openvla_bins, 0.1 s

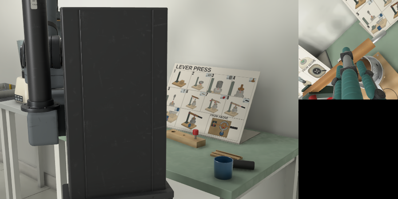R -179 -170 1567, 57 36 74, 75 15 -65, 34. Base. Camera 484, 0 -98 -22

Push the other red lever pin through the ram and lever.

141 128 121 122 129 141 69 128 128 128
